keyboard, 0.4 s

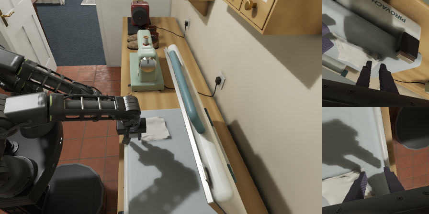R -89 696 496, -3 97 25, -99 0 -13, 42. L -90 694 615, 77 63 12, -32 21 92, 20. Camera 831, 3 71 71, 100 -5 0

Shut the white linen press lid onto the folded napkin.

R> r71 s15 k1 e1 l7 L> a18 r54 w8 e1 j2
